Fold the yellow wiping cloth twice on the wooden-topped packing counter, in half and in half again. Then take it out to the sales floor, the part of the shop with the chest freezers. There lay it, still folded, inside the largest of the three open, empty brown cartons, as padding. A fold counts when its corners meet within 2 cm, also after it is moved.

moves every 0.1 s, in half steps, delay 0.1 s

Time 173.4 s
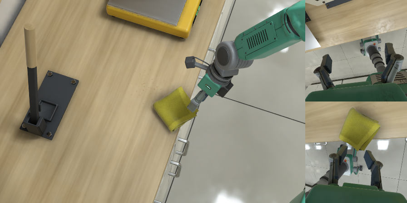C566 R540825390462590480556540573046e605705385 L462758264500600500537500593116e512701195

R522502495480518528500e566538539
R514504496485514522500e521520519
R509504495488512518500e504514514
R512506497487514523504e508522519
R517512498482518529500e519540533
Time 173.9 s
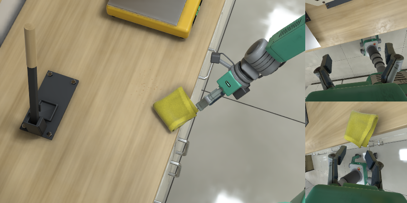C566 R545826389438573473553565554049e623714396 L462758264500600500537500593116e512701195

R520516501478522534504e531558545
R519518502477522535500e528568548
R517520501477522535503e514572547
R514524498477524535500e504582549
R507528498477524535500e500596551
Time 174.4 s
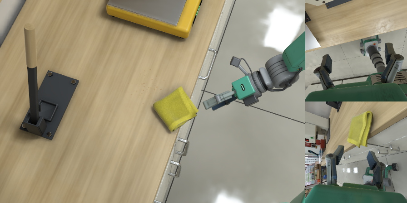C566 R550831390415546475538588529060e629728407 L462757264500600500537500593116e512701195

R498534496476524537500e507618552
R492536497478522534500e516624544
R492530497483518528500e523610529
R495518496489512520500e523576516
R498506496e511540506
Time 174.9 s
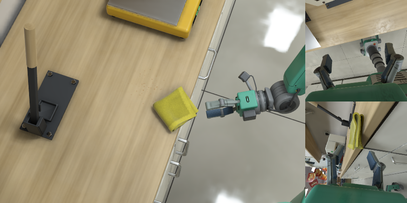C566 R550841390402513488513599504060e632757418 L462757264500600500537500593116e512701195

hold
R500496497500500500500
R501496496
R498496496
R488496496
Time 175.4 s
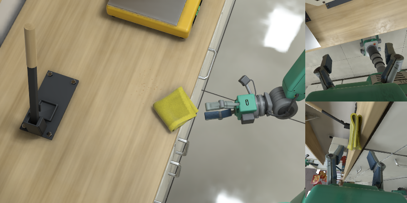C566 R549842390401509490509600501060e633762419 L462758264500600500537500593116e512701195

R475496496500498500496
R467498494
R464498494498500499491
R467498494
R474498494500500500488
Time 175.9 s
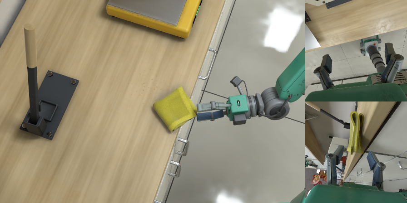C566 R542842389401509489509600501060e636767419 L462758264500600500537500593116e512701195

R484498495
R490498497
hold
hold
hold
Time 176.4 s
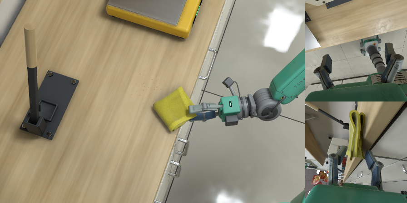C566 R537843388401509489509600501048e639773419 L462758264500600500537500593116e512701195

R502496497500500500460
R502496497500500500460
R501496498500500500460
hold
hold
R501496496500500500467
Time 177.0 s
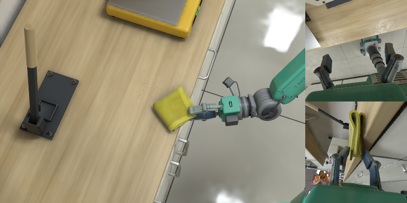C566 R538843388401509489509600501020e639772419 L462758264500600500537500593116e512701195

hold
R501496498
hold
hold
R498482496502500504500
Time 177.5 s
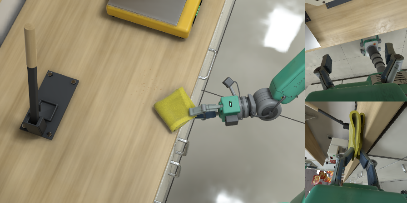C566 R537843388401509489509600500009e639772419 L462758264500600500537500593116e512701195

R492466497499500507500
R488450496500500510500
R482440496500500513500
R474436494502500514500
R468438495500500516500e492494501
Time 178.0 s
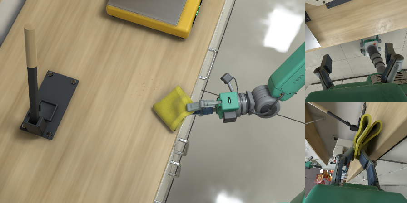C566 R534832388401502489502600500009e636766419 L462758264500600500537500593116e512701195

R461440495499500517500e495506503
R453444491498498516500
R452446493498500516500e524558501
R457448494499500514500e495536503
R465456495500500513500e461496507
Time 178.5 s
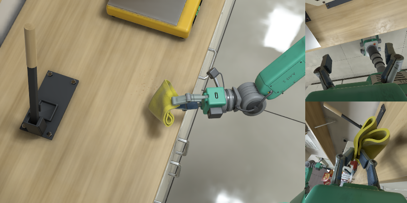C566 R522818386401488489488599499009e637771419 L462758264500600500537500593116e512701195

R469464494500500510500e453480508
R481476495499500507500
hold
hold
hold
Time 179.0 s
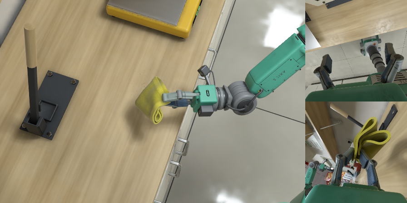C566 R516812386402483489483598498009e630769420 L462758264500600500537500593116e512701195

hold
hold
hold
hold
hold
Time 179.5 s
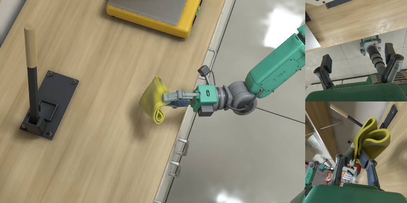C566 R516812386402483489483598498009e630769420 L462758264500600500537500593116e512701195

hold
hold
hold
hold
hold
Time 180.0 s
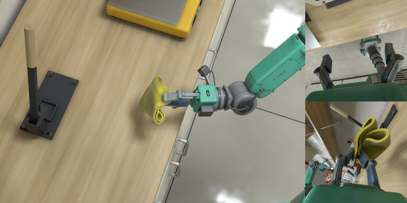C566 R516812386402483489483598498009e630769420 L462758264500600500537500593116e512701195

hold
hold
hold
hold
hold
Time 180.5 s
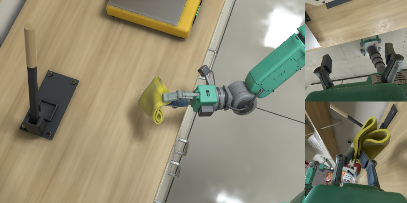C566 R516812386402483489483598498009e630769420 L462758264500600500537500593116e512701195

R495486496502500491500
R487474494502502481500
R479462488504502470500e529482492
R474456482504498463500e502432491
R472452480504498457500e462366480
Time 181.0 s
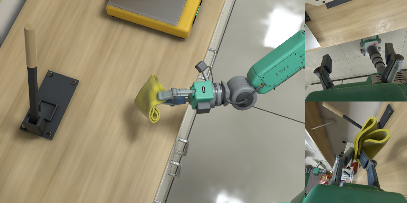C566 R513807384401499490499600500009e634768420 L462758264500600500537500593116e512701195

R472454483505500455500
R474454482505502455500
R475452480504502457500e427316406
R471446475505500458500e428332384
R469438468505500458500e438358372
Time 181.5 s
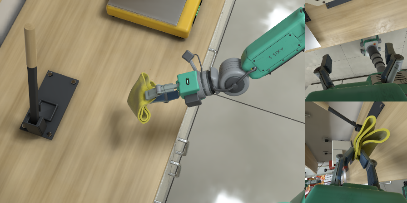C566 R505795380408538490538593504009e620725405 L462758264500600500537500593116e512701195

R468428454504500460500e452386370
R468420441503500461500
R471424436504500463500e481458434
R475428442505500465500e484490482
R474426449505502465500e474508513
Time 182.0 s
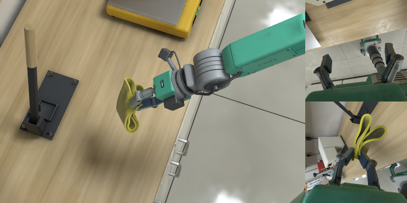C566 R497776366427568492567573508009e611698376 L462758263500600500537500593116e512701195

R472422442503502464500e454518522
R471418436501500463500e434518516
R473418435503500461500e416518502
R476426440502500466500e411518493
R481442449502500471500e419518489
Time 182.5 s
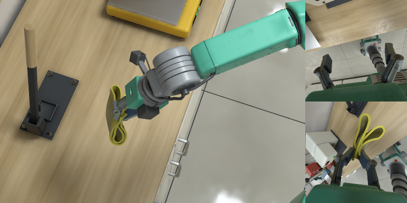C566 R489755350453588496587548509009e598701377 L462758264500600500537500593116e512701195

R489464468501498483500e444514494
R498484486501498493500e471508498
hold
hold
hold
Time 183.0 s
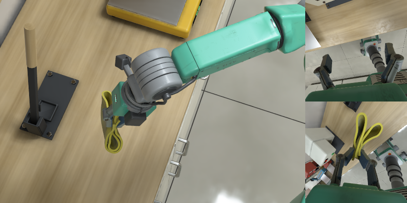C566 R487749345462592496592538510009e588703376 L462758263500600500537500593116e512701195

hold
hold
R502500501501500498500
hold
hold
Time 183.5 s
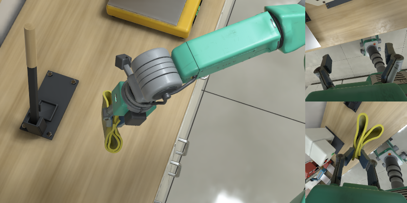C566 R487749345462592496592538510009e588703376 L462758263500600500537500593116e512701195

R503496500
hold
hold
hold
hold
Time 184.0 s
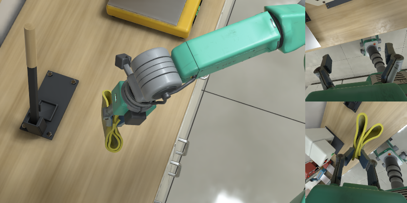C566 R487749345462592496592538510009e588703376 L462758263500600500537500593116e512701195

hold
hold
hold
hold
Re501486476
Re507470452
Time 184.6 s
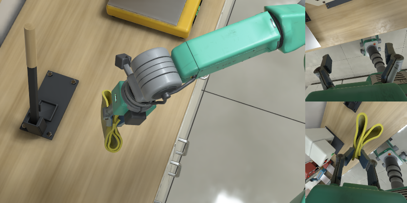C566 R487749346462592496592538510009e588703376 L462758263500600500537500593116e512701195

R504496495e509466443
Re506470441
Re502474440
Re500480449
hold
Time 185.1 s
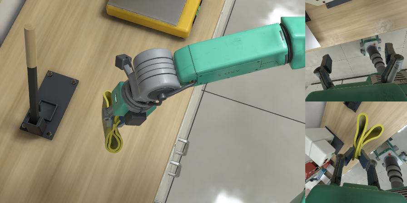C566 R487749345462592496592538510009e591695362 L462758263500600500537500593116e512701195

hold
hold
hold
hold
R503496500 Le515492517
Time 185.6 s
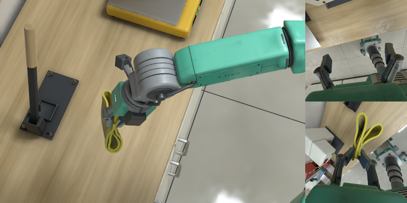C566 R487749345462592496592538510009e592693358 L462758263500600500537500593116e512701195

Le532480533
Le540478542
Le539480544
Le538484545
Le529490538
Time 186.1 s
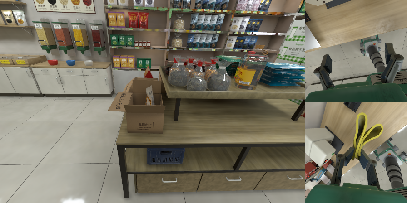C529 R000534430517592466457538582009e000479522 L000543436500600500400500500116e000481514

hold
hold
hold
hold
hold
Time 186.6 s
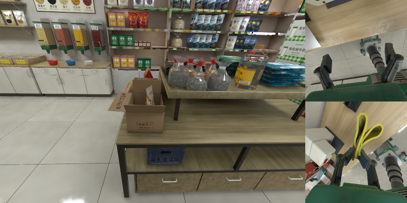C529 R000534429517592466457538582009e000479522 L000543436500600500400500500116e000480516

hold
hold
hold
hold
B500501501
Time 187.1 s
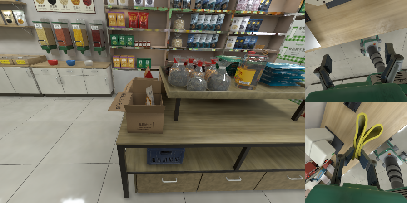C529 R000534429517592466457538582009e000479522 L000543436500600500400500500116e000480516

B499508506
B497518514
B495529523
B494538531
B492547538
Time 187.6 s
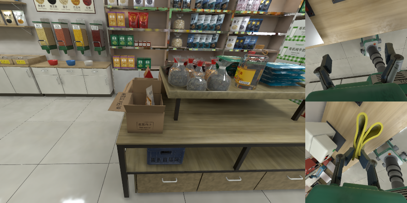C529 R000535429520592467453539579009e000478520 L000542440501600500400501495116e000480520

B491554544
R505496504501500502500 B489559549
R500496504 B488563553
B487565555
B487566555
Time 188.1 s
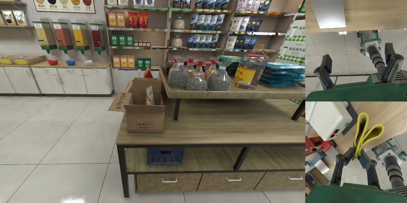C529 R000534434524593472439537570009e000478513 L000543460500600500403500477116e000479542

B487566555
B488564554
B489560550
B490555546
B492548540
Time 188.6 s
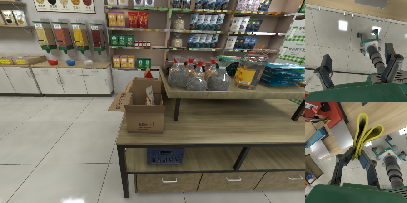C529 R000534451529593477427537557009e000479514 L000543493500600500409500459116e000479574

R491498501499498498500 B493540533
R489498497 B495530525
B497520517
B499510509
B501506505
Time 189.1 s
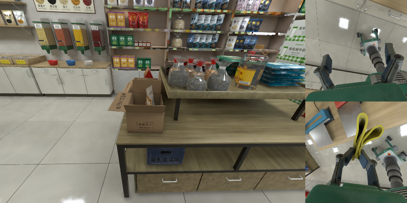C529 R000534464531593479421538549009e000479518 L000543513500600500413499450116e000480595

B504510509
R498498501 B508520517
B512531525
B515541533
B517549540
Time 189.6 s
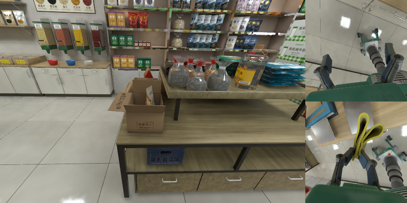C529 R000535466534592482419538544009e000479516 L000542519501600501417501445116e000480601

B520555546
B521559550
B522561553
B522562554
B523563555
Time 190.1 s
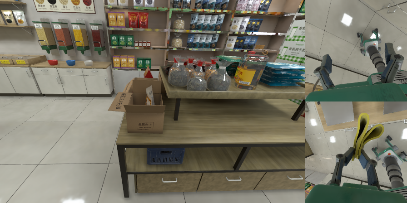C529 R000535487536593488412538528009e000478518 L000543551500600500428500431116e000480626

B522562554
B521560552
B520556548
B518550543
B516542537
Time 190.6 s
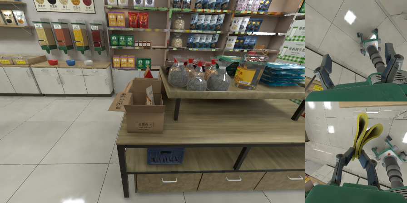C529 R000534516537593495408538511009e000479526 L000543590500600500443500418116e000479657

B513533529
B510525522
B506515513
B503506506
B505504506
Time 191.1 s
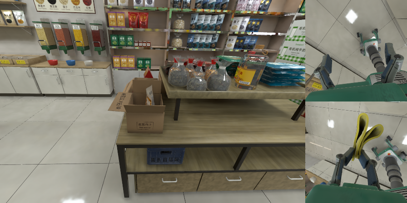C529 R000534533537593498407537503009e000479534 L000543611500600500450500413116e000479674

B512509513
B521516521
B529524530
B535530537
B541534544
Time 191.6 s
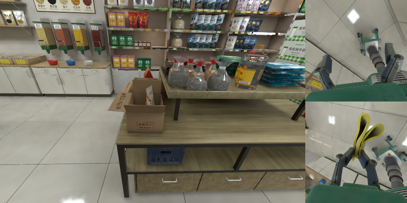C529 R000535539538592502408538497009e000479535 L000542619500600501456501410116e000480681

B546537549
B550540554
B552541556
B553542557
B553542558
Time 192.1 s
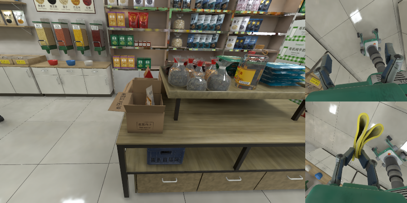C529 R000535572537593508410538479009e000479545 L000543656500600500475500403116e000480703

B552541556
B549539553
B545537548
B539532543
B533526536
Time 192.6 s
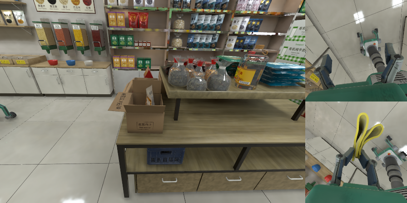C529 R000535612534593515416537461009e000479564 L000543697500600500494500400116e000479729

B526520528
B519514520
B511508511
hold
B503501501
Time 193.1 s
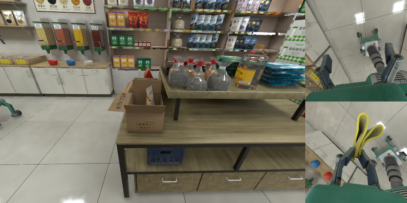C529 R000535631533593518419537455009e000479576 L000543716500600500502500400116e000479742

B506502500
B510504500
B514506500
B518508500
B522509499
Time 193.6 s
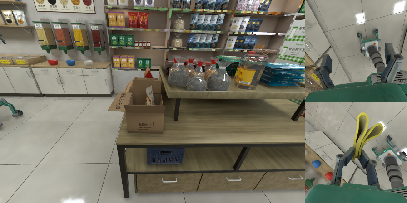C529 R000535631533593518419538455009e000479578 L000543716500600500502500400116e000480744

B525510500
B529510500
B532512500
B535513500
B538514500
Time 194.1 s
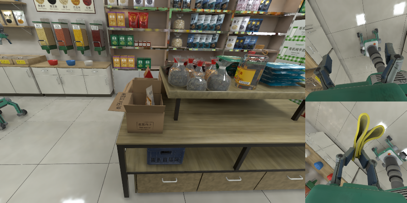C529 R010535637533593518419538455009e000479584 L001543723500600500502500400116e000480750

B542515500
B545517500
B548519500
B550520501
B553520501
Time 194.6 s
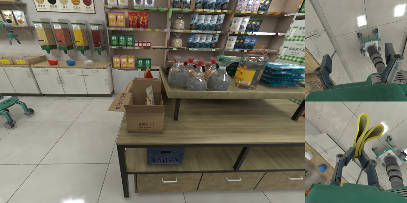C529 R034535647533593518419538455009e000479593 L025543732500600500502500400116e000480759

B555521500
B558522500
B560523500
B562523500
B564524500
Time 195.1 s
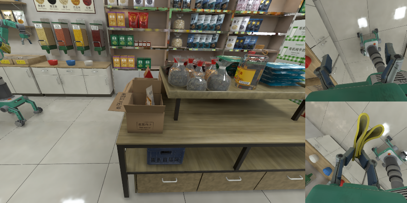C529 R064534660533593518419538455009e000479606 L056543745500600500502500400116e000480772

B565525501
B567526501
B568526500
B569526500
B570526500
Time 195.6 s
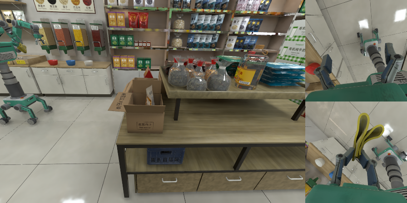C529 R100534674533593518419538455009e005479620 L091543760500600500502500400116e007480786

B571527500
B571527500
B572527501
B572527501
B572528500
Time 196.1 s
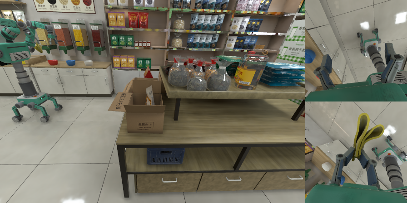C529 R138534690533593518419538454009e043479635 L129542775500600500503500400116e045480801

B571528500
B572527500
B570526500
B569526500
B569526501
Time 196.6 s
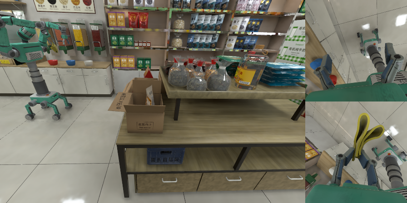C529 R176535706533593518419538454009e081479651 L167543791500600500503500400116e083480817

B568526501
B566526500
B565525500
B562524500
B561523500
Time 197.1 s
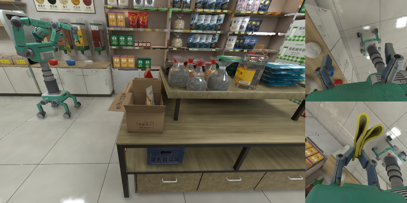C529 R212534721533593518420538454009e117479666 L202543806500600500503500400116e118480832

B559522500
B557521501
B554521501
B551520500
B548518500
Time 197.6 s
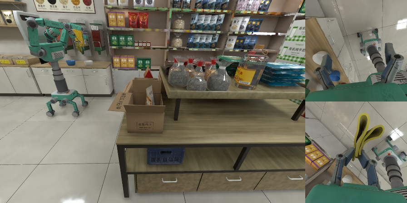C529 R242535733533593518420538454009e148479679 L233543819500600500503500400116e149479845

B546517500
B544516500
B540515500
B537514500
B533513500
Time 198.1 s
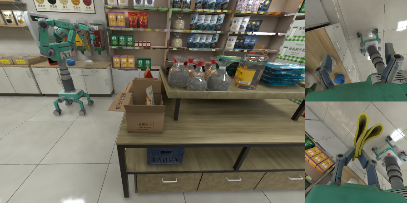C529 R266535743533593518420538454009e172479688 L256543828500600500503500400116e173479854

B530512500
B526510500
B523509500
B519507500
B516506500
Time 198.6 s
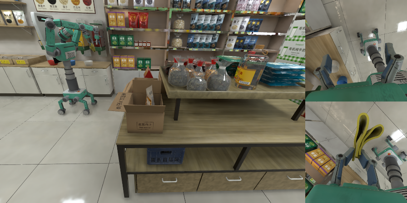C529 R280534749533593518420538454009e187479695 L270543835500600500503500400116e189479861

B512504501
B508503500
B504502500
hold
hold
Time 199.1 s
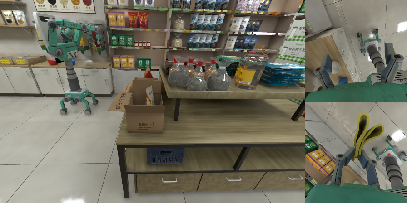C529 R285535751533593518420538454009e193479697 L275543837500600500503500400116e194479863

hold
hold
hold
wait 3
B502500500
B506501500
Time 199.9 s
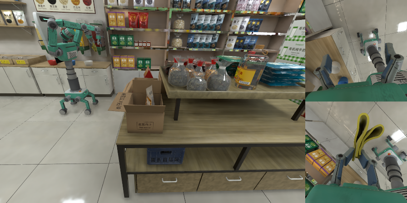C529 R284534751533593518420538454009e193479697 L275543836500600500503500400116e194480863

B512502500
B517503500
B521504501
B526505501
B531506500
